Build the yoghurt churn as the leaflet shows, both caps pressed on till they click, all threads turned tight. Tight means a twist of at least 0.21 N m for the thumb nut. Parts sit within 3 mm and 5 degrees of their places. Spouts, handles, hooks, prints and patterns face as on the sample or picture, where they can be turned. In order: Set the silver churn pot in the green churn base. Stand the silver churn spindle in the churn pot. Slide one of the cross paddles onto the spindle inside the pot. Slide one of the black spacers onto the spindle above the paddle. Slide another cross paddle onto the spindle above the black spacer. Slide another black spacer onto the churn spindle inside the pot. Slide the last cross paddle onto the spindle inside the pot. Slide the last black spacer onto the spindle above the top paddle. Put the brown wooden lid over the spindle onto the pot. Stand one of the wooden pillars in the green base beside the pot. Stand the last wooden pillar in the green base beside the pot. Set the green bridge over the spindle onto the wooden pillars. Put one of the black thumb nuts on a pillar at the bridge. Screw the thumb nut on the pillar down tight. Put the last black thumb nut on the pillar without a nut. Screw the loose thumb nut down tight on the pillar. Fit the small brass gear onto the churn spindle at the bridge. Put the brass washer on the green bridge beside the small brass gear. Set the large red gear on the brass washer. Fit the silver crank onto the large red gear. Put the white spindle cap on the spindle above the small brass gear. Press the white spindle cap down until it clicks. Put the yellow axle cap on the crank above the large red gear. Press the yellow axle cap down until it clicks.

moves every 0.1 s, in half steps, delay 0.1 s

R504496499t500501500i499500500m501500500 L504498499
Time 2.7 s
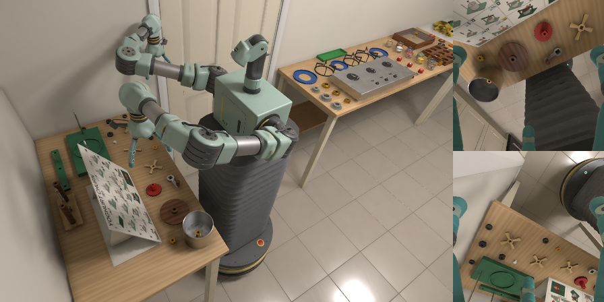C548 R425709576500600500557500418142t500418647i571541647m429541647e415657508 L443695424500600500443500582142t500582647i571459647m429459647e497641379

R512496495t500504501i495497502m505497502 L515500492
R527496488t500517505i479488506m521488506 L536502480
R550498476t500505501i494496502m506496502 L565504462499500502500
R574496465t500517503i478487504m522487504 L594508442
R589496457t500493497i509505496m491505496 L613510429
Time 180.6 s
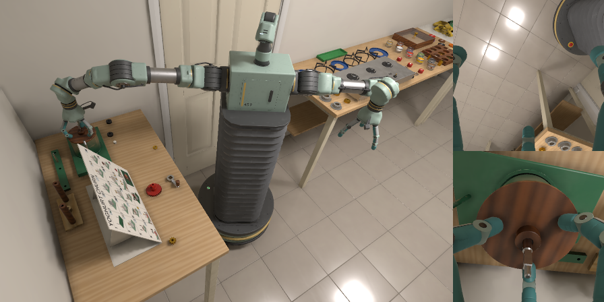C548 R347744491500600499518499402074t500460642i541524645m460524644e412659487 L661709475500600500400500496142t500582647i571459647m429459647e695682527

R504384499i494496498m505496498e518442499
R506394492i493496498m504497498e516452498
R506424482i495497498e513472493
R503460470m502499499
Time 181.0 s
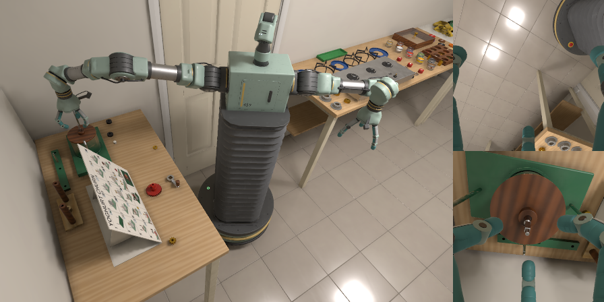C548 R347728490500600500518500402068t500460642i537522643m464521643e415650487 L661709475500600500400500496142t500582647i571459647m429459647e695682527

R502488462
R503502464
R502504477
hold
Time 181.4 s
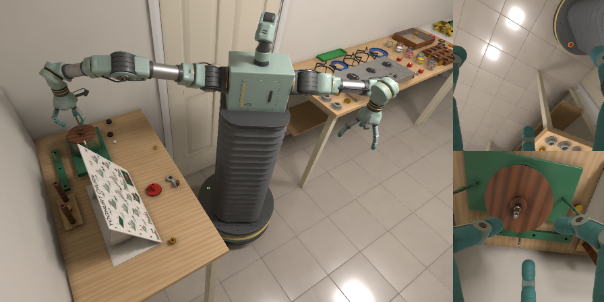C548 R347723484500600500518500402065t500460642i535520642m465520642e416649484 L661709475500600500400500496142t500582647i571459647m429459647e695682527

hold
hold
hold
hold
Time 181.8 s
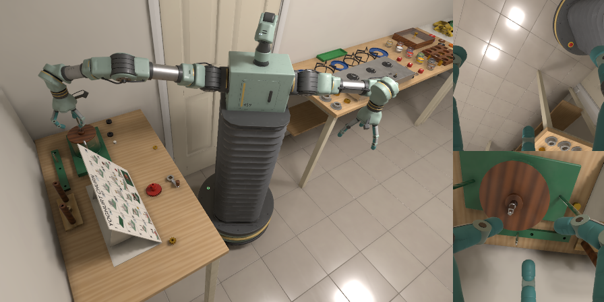C548 R348724483500600500518500402065t500460642i535520642m465520642e416650484 L661709475500600500400500496142t500582647i571459647m429459647e695682527

B505497494
B516491482
B530482467
B542475454
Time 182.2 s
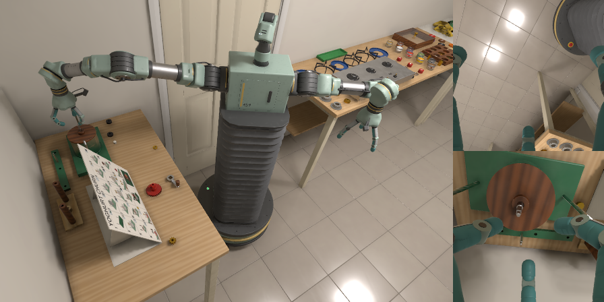C548 R345722487500600499515499401065t500460642i535520642m465520642e414650484 L659709470499600499400499499142t500582647i571459647m429459647e694682522

B549469446
B552467443
B550469445
B543474452
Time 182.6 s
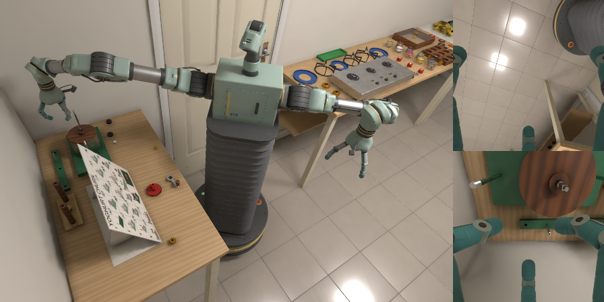C548 R328724495500600500501500400064t500460642i535520642m465520642e398650485 L635709432500600500401500514142t500582647i571459647m429459647e680682484

B532481463
B518489479
R512488509
hold
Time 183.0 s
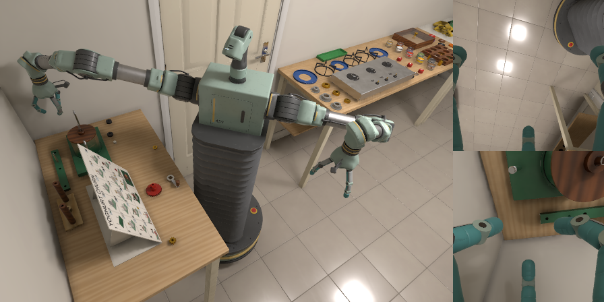C548 R318724504500600500492500400064t500460642i535520642m465520642e386649488 L619709414500600500403500522142t500582647i571459647m429459647e667683458

hold
hold
hold
hold
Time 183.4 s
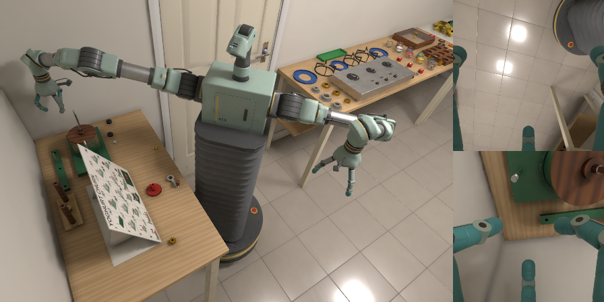C548 R320723505500600499492499400064t500460642i535520642m465520642e386650487 L621709416499600500403500522142t500582647i571459647m429459647e667683457

hold
hold
hold
hold
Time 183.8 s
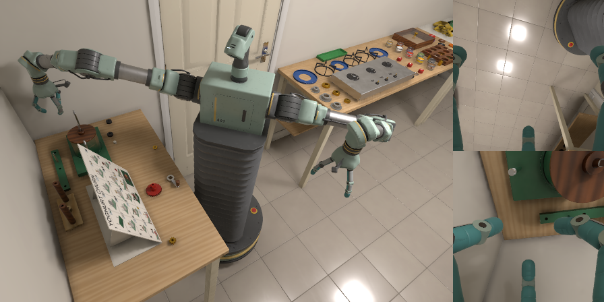C548 R319724504500600500492500400064t500460642i535520642m465520642e386650487 L620709415500600500403500522142t500582647i571459647m429459647e666682457

hold
hold
hold
R508498482500492500500
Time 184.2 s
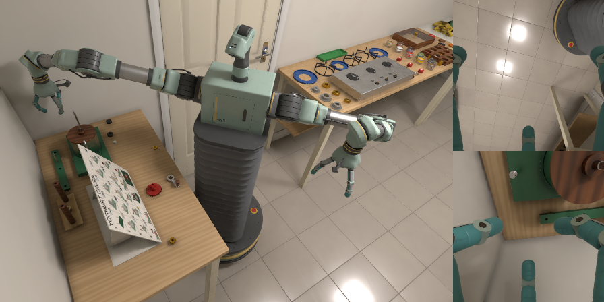C548 R320724505500600500492500400064t500460642i535520642m465520642e386650487 L620709415500600500403500522142t500582647i571459647m429459647e667682457

R517498461500484500500
R527498427500472500500
R536498401500464500500
R540500385500458500500
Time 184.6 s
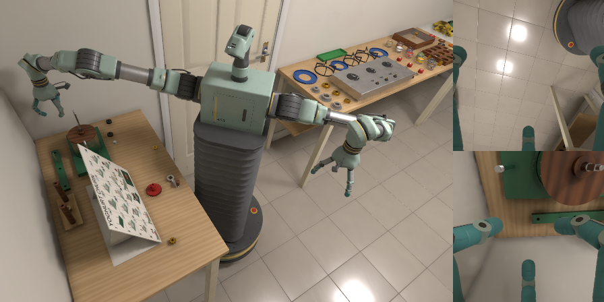C548 R322724498500600500501500400064t500460642i535520642m465520642e387648483 L620709415500600500403500522142t500582647i571459647m429459647e667682457

R542500379500456500500
R543502378500454500500e538472430
R542500379500454500500
R542500379500454500500
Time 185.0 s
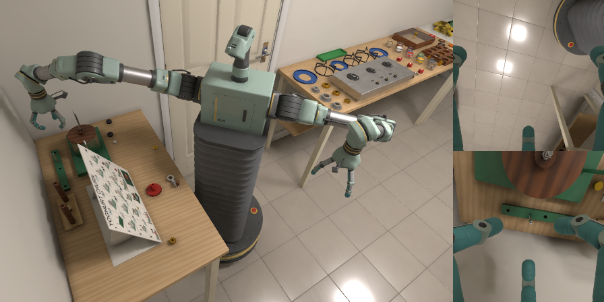C548 R328724477500600500526500403064t500460642i535520642m465520642e393643470 L620709415500600500403500522142t500582647i571459647m429459647e667682457

R542500379500454500500
R542502379500454500500
R542502379500454500500
R542502379499456498500e535502448
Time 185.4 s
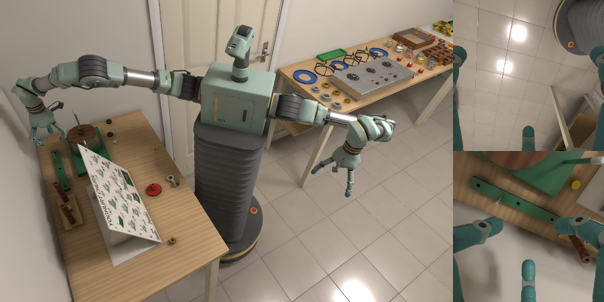C548 R335725458500600500550501413064t500460642i535520642m465520642e400640460 L620709415500600500403500522142t500582647i571459647m429459647e667682457

R542500379499456498500
R542500379499456498500
R540500380500454500500
R539504383498454501500e535532436
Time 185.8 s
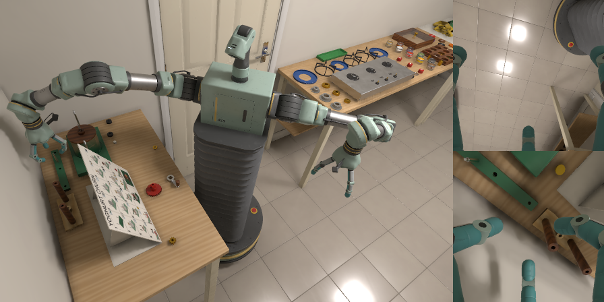C548 R341725437500600500570500429064t500460642i535520642m465520642e405641451 L620709415500600500403500522142t500582647i571459647m429459647e667682457

R537508391498456501500e536542433
R531522413497462499500e530552439
R522532441500468500500e519552452
R511542471500476500500e506546471
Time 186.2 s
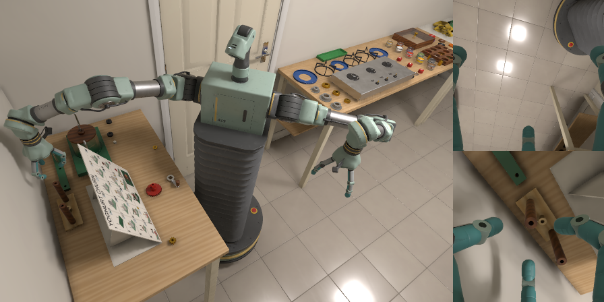C548 R347728420500600500585500448064t500460642i535520642m465520642e411646441 L620709415500600500403500522142t500582647i571459647m429459647e667682457

R505542488500484500500
R501532497
hold
hold
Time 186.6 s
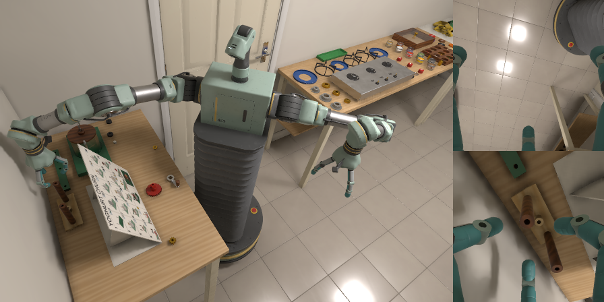C548 R348734417500600501590500456064t500460642i535520642m465520642e412652437 L620709415500600500403500522142t500582647i571459647m429459647e667683457

hold
hold
R499518503t500505496i495497494m504497494e499522494
R498540504t500506494e498540488
R498566504t500505494i496497494m504498494e496558484
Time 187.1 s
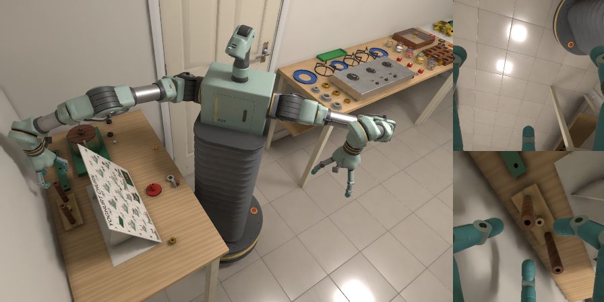C548 R348736417500600500590500456059t500462640i532519639m468518639e411653437 L620709415500600500403500522142t500582647i571459647m429459647e667683457

R498578504i496498495m504498495e495562487
R499574503i496498496m504498496e495564487
R499562503t500501499i496498498m504498498e497556490
R501540502498500501500t500502498i496498499m504498499e501542490
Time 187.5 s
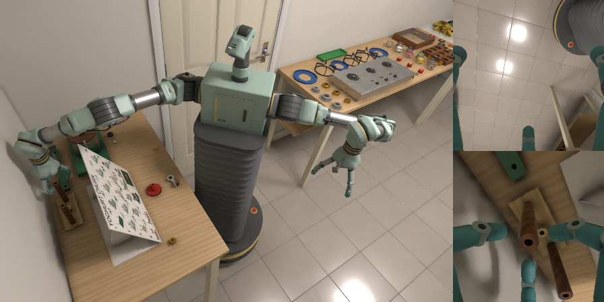C548 R347748417500600501590500456049t500466635i527516633m473516633e411662435 L620709415500600500403500522142t500582647i571459647m429459647e667682457

R501524502t500503497i496497500m504498500
R502512503t500504498i496497500m504497500
Rt500504499i496497500m504498500
Ri496497500m504498500
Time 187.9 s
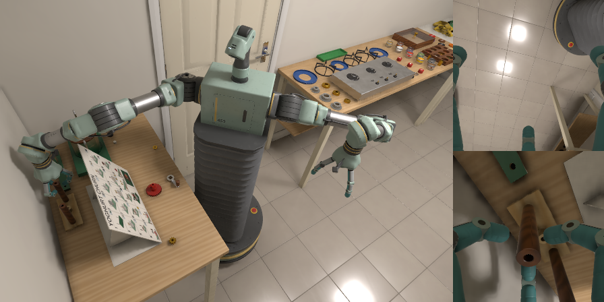C548 R347753417500600500590500456040t500469633i523513633m477513633e411667434 L620709415500600500403500522142t500582647i571459647m429459647e667683457

Rt500502500i496498500m504498500
Rt500506500i496498500m504498500
Ri495498500m504497500
Rt500505500i496498500m504497500
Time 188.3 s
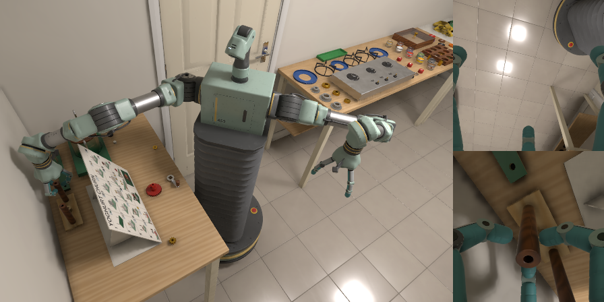C548 R347753417500600500590500456030t500474633i518510633m481511633e411667434 L620709415500600500403500522142t500582647i571459647m429459647e667683457

R501496502t500504500i496497500m504497500
Rt500504500i496497500m504498500
Rt500504500i496497500m505498500
Rt500502499i497498498m503499498
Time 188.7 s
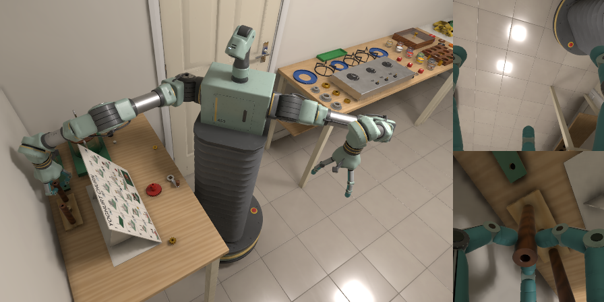C548 R347753417500600500590500456021t500478633i514508633m485508633e411667434 L620709415500600500403500522142t500582647i571459647m429459647e667683457

Rt500506496i491495493m509495493
Rt500510493i485492488m514492488
Rt500511492i484491487m515491488
Rt500511493i485491488
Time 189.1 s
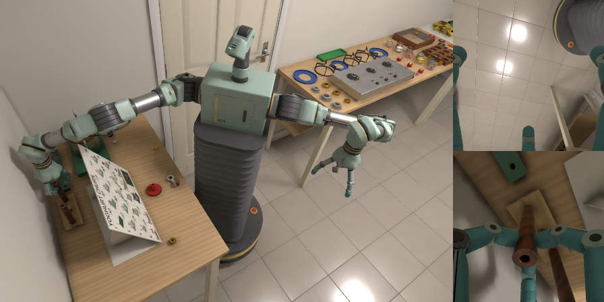C548 R347753417500600500590500456018t500480632i513508632m486508632e411667434 L620709415500600500403500522142t500582647i571459647m429459647e667683457

hold
R499486503t500510494
R499466503
R501432502
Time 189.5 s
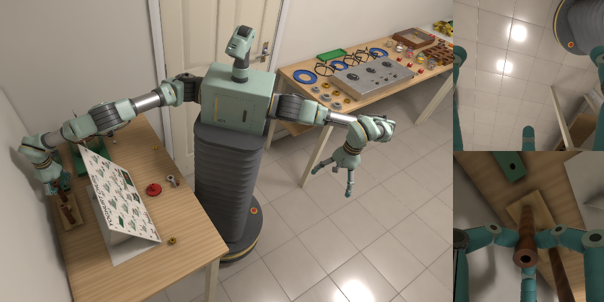C548 R347752417500600500590500456018t500480632i513508632m486508632e411667434 L620709415500600500403500522142t500582647i571459647m429459647e667683457

R501400502500504500500
R501378506500508500500
R500374512500512500500
R497390527500514500500
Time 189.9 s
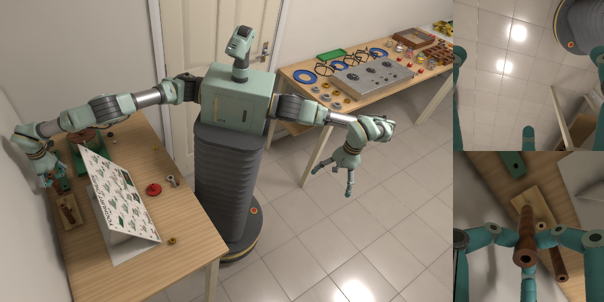C548 R347737417500600500588500453018t500480632i513508632m486508632e412659434 L620709415500600500403500522142t500582647i571459647m429459647e667683457

R492416551500516500500
R487440581500516500500
R483458607499516498500e487448537
R481464624499516498500e480448546
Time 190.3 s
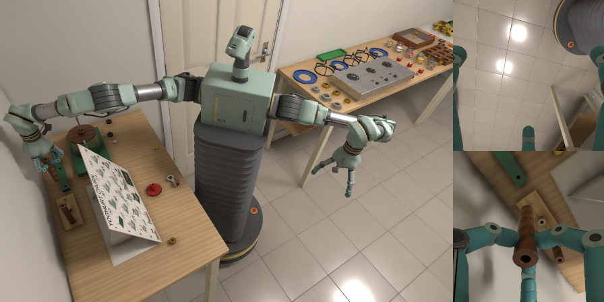C548 R346723425499600500584500446018t500480632i513508632m486508632e414649437 L620709415500600500403500522142t500582647i571459647m429459647e667683457

R479468632502518499500e476452551
R478468635502518499500e475460553
R478468635502518499500
R478468635500518500500
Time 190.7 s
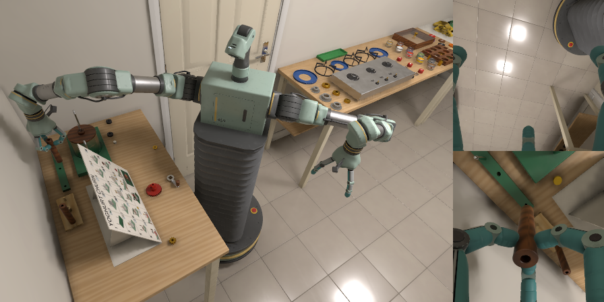C548 R342718446500600500578500438018t500480632i513508632m486508632e410640445 L620709415500600500403500522142t500582647i571459647m429459647e667682457

R480468634500518500500
R480468634500518500500
R480466634500518500500
R480466634500518500500m514491490
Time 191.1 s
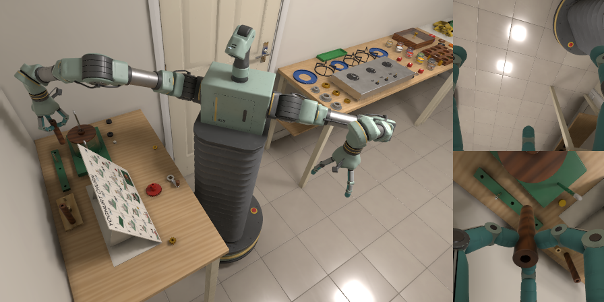C548 R339713468500600499572500430018t500480632i513508632m486508632e406635455 L620709415500600500403500522142t500582647i571459647m429459647e667682457

R478466635500518500500e469484575
R478468635501518502500e468486581
R478468635502518499500
R481470628500516500500
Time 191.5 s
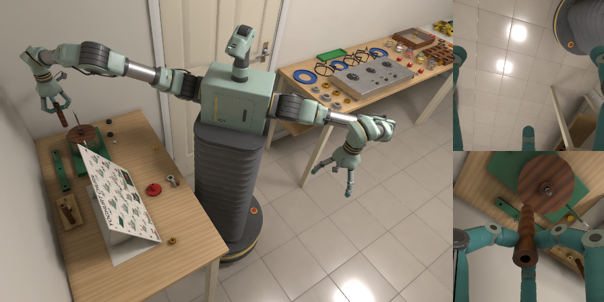C548 R335708489500600499564500423018t500480632i513508632m486508632e400632467 L620709415500600500403500522142t500582647i571459647m429459647e667682457

R482474618500516500500
R484482601501512502500
R487492581501510502500
R493498557
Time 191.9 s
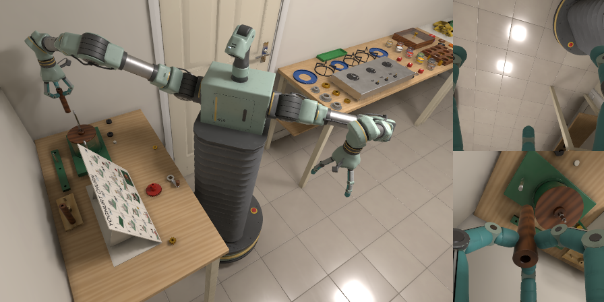C548 R332705508500600499557500418018t500480632i513508632m486508632e396632481 L620709415500600500403500522142t500582647i571459647m429459647e667682457

R497498532
R501498513
hold
hold
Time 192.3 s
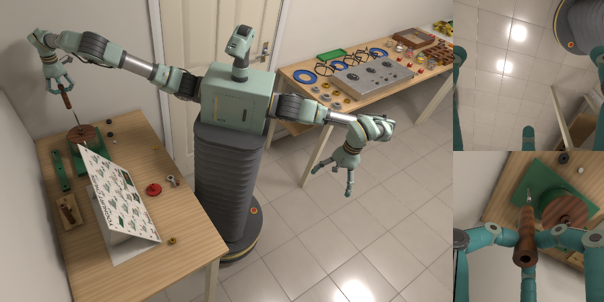C548 R331705513500600500556500417018t500480632i513508632m486508632e394633485 L620709415500600500403500522142t500582647i571459647m429459647e667682457

hold
R509514508
R516526516502500499500
R516528516
hold
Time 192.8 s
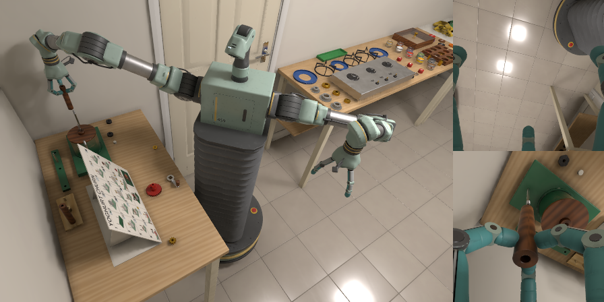C548 R332708515500600500556500417018t500480632i513508632m486508632e394633485 L620709415500600500403500522142t500582647i571459647m429459647e667682457

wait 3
R502498503
hold
R502502503
R501506502
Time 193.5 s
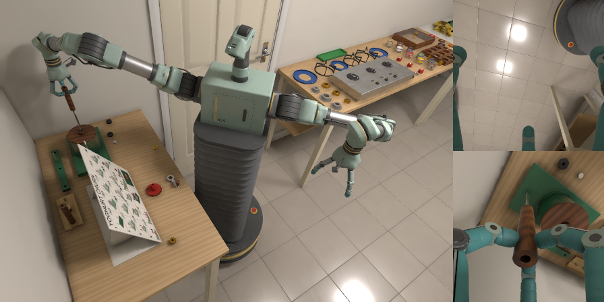C548 R333709516500600501556500417018t500480632i513508632m486508632e394634484 L620709415500600500403500522142t500582647i571459647m429459647e667682457

R501510502
R501512502
R502512503
R504512502
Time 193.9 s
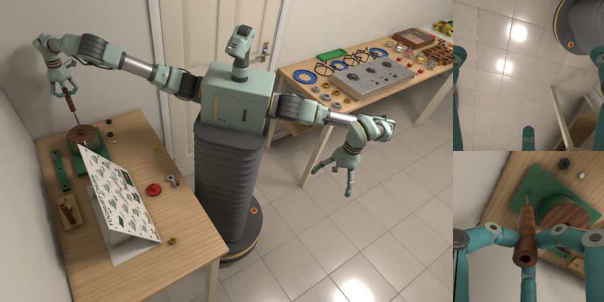C548 R333711516500600501556501417018t500480632i513508632m486508632e393634484 L620709415500600500403500522142t500582647i571459647m429459647e667682457

R504512502
R501512502
R501512502i484491487m513491490
R501512502
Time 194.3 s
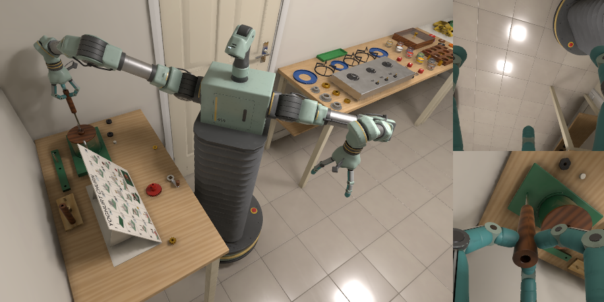C548 R333714516500600501556500417018t500480632i513508632m486508632e393635484 L620709415500600500403500522142t500582647i571459647m429459647e667682457

R501512502
R501512502
R501512502498500501500
R503508501
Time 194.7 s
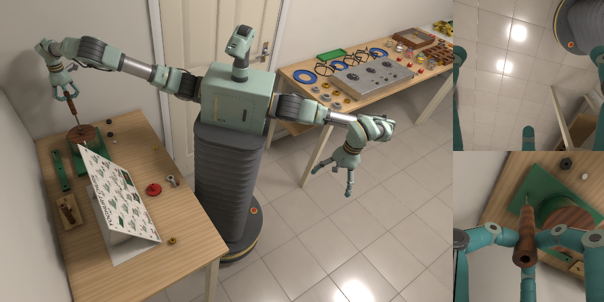C548 R333716516500600501556500417018t500480632i513508632m486508632e392637484 L620709415500600500403500522142t500582647i571459647m429459647e667682457

hold
hold
hold
R501520502e495508503
R501542502e490516506
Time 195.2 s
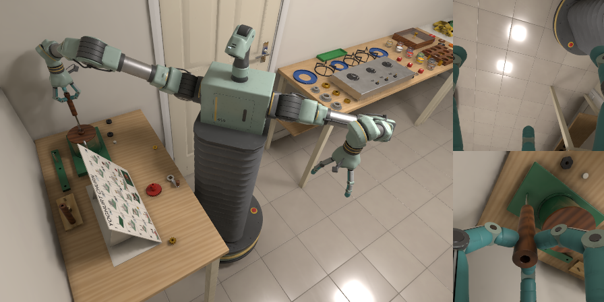C548 R333717515500600500556500417018t500480632i513508632m486508632e392637484 L620709415500600500403500522142t500582647i571459647m429459647e667682457

R501570502
R501584502
R501592502
R501596502
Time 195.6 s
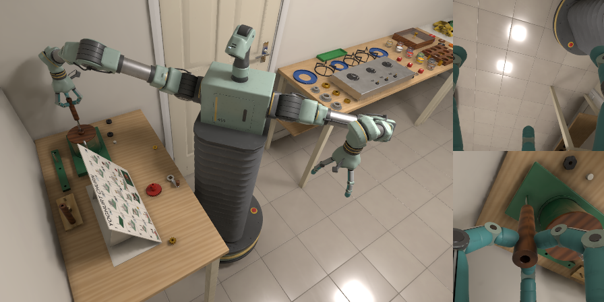C548 R333726515500600500556500417018t500480632i513508632m486508632e390641485 L620709415500600500403500522142t500582647i571459647m429459647e667682457

R501592502500500500500
R503586501
R501570502
R501556502
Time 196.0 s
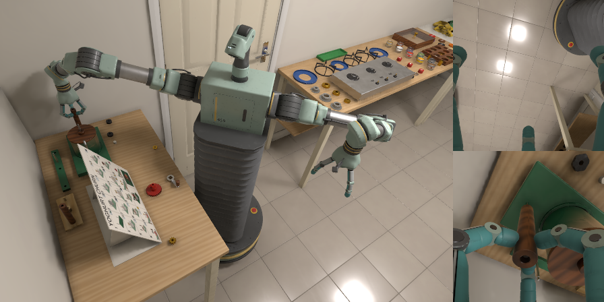C548 R333742515500600500556500417018t500480632i513508632m486507632e386649486 L620709415500600500403500522142t500582647i571459647m429459647e667682457

R501534502
hold
hold
hold
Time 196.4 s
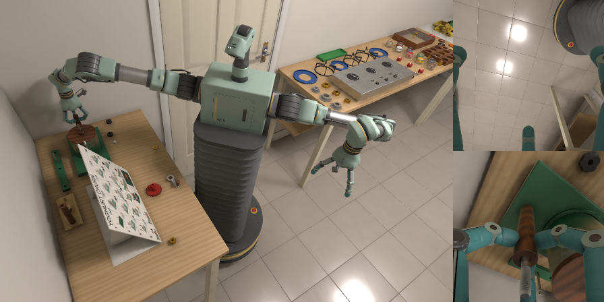C548 R333750515500600500556500417018t500480632i513508632m486507632e385653487 L620709415500600500403500522142t500582647i571459647m429459647e667682457

Rt500508496i488493491m511493493
Rt500503499i496497497m504498498
Rt500499500i501500500m499500500
Rt500498500i502501500m498501500
Rt500497500i503502500m497501500
